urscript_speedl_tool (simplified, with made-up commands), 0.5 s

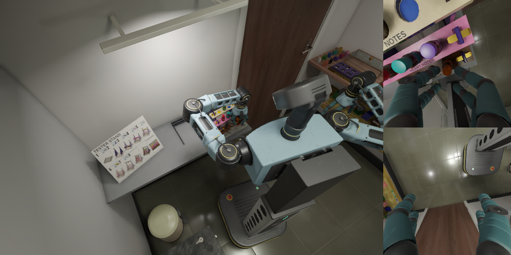R 709 846 671, -1 100 0, -96 -1 -28, 112, tips 19 -66 131, 19 66 131, -19 66 131, -19 -66 131. L 212 962 736, 0 100 0, 100 0 6, 24, tips 19 20 131, 19 -20 131, -19 -19 131, -19 19 131. Base. Camera 1061, -6 81 59, 100 8 0

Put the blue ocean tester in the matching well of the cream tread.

right: speedl(in_tool([0.000, 0.000, 0.000, 0.00, 0.00, 0.00]), a=5)
right: rq_move(0)
right: set_thumb([0.000, 0.000, 0.000])
right: set_index([0.000, 0.000, 0.000])
right: set_middle([0.000, 0.000, 0.000])
right: set_ring([0.000, 0.000, 0.000])
left: speedl(in_tool([-0.018, -0.033, -0.054, 0.00, 0.00, 0.00]), a=5)
left: rq_move(199)
left: set_thumb([0.000, 0.000, 0.000])
left: set_index([0.000, 0.000, 0.000])
left: set_middle([0.000, 0.000, 0.000])
left: set_ring([0.000, 0.000, 0.000])
set_base([0.000, 0.000, 0.000])
